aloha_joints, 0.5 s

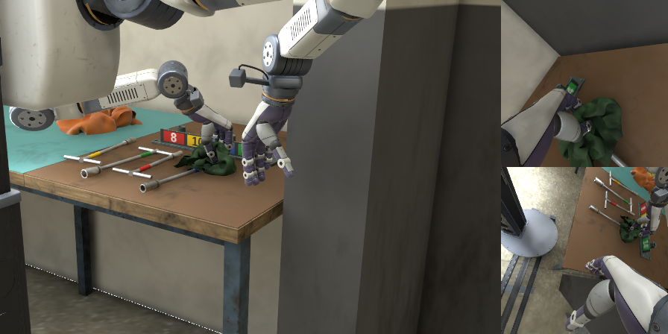R joints -15 102 -16 138 78 -47 -18, 286 -330 101, -13 -36 -92, 35 85 -39, 96, tips 15 -12 123, 21 106 124, 4 106 125, -13 107 122, -28 104 102. L joints 36 12 -55 93 22 -70 23, 538 -52 26, 0 1 -100, -83 56 0, 3, tips 17 -41 123, 21 -60 126, 4 -60 125, -13 -54 122, -28 -55 109. Torso joints 724. Camera -650 -815 439, 83 47 -29, 50 -87 3
[0.635, 0.202, -0.966, 1.615, 0.386, -1.217, 0.409, 0.04, 0.017, -0.041, 0.123, 0.021, -0.060, 0.126, 0.004, -0.060, 0.125, -0.013, -0.054, 0.122, -0.028, -0.055, 0.109, -0.254, 1.786, -0.285, 2.417, 1.354, -0.815, -0.309, 1.00, 0.015, -0.012, 0.123, 0.021, 0.106, 0.124, 0.004, 0.106, 0.125, -0.013, 0.107, 0.122, -0.028, 0.104, 0.102, 0.724]

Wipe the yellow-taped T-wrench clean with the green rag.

[0.646, 0.119, -0.989, 1.549, 0.345, -1.220, 0.432, 0.00, 0.017, -0.058, 0.115, 0.020, -0.044, 0.120, 0.004, -0.055, 0.123, -0.012, -0.053, 0.122, -0.028, -0.055, 0.109, -0.259, 1.779, -0.273, 2.419, 1.351, -0.827, -0.305, 1.00, 0.015, -0.012, 0.123, 0.021, 0.106, 0.124, 0.004, 0.106, 0.125, -0.013, 0.107, 0.122, -0.028, 0.104, 0.102, 0.724]
